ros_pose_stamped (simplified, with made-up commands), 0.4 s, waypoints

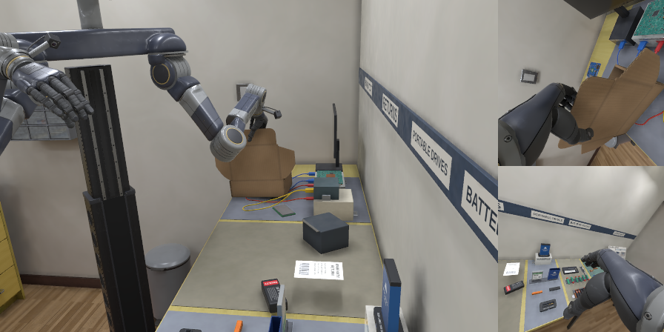R 465 -162 531, 24 38 -89, 94 13 31, 96, tips 15 -12 123, 21 106 124, 4 106 125, -13 107 122, -28 104 102. L -20 591 277, -39 -20 -90, 47 -88 -1, 55, tips 15 -11 125, 21 -81 126, 4 -81 125, -13 -82 122, -28 -84 110. Base. Camera 1323 -313 656, -80 52 -30, 56 83 -6
right_pose: {position: {x: 0.4647, y: -0.1619, z: 0.5306}, orientation: {x: -0.618, y: -0.752, z: -0.229, w: 0.026}}
right_gripper: {position: 0.0960}
right_thumb: {thumb_x: 0.0150, thumb_y: -0.0120, thumb_z: 0.1231}
right_index: {index_x: 0.0211, index_y: 0.1056, index_z: 0.1242}
right_middle: {middle_x: 0.0040, middle_y: 0.1063, middle_z: 0.1253}
right_ring: {ring_x: -0.0125, ring_y: 0.1067, ring_z: 0.1216}
right_little: {little_x: -0.0281, little_y: 0.1044, little_z: 0.1022}
left_pose: {position: {x: -0.0201, y: 0.5914, z: 0.2774}, orientation: {x: 0.945, y: 0.236, z: -0.220, w: 0.048}}
left_gripper: {position: 0.0548}
left_thumb: {thumb_x: 0.0151, thumb_y: -0.0115, thumb_z: 0.1246}
left_index: {index_x: 0.0212, index_y: -0.0813, index_z: 0.1256}
left_middle: {middle_x: 0.0035, middle_y: -0.0812, middle_z: 0.1253}
left_ring: {ring_x: -0.0128, ring_y: -0.0821, ring_z: 0.1215}
left_little: {little_x: -0.0276, little_y: -0.0841, little_z: 0.1096}
base: {forward: 0.0000, left: 0.0000, turn_left: 0.000}

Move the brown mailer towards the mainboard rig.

left_pose: {position: {x: -0.0119, y: 0.5830, z: 0.3510}, orientation: {x: 0.945, y: 0.236, z: -0.220, w: 0.048}}
left_gripper: {position: 0.0545}
left_thumb: {thumb_x: 0.0151, thumb_y: -0.0121, thumb_z: 0.1247}
left_index: {index_x: 0.0211, index_y: -0.0811, index_z: 0.1256}
left_middle: {middle_x: 0.0036, middle_y: -0.0810, middle_z: 0.1255}
left_ring: {ring_x: -0.0124, ring_y: -0.0819, ring_z: 0.1215}
left_little: {little_x: -0.0277, little_y: -0.0833, little_z: 0.1095}
base: {forward: 0.0001, left: 0.0000, turn_left: 0.000}
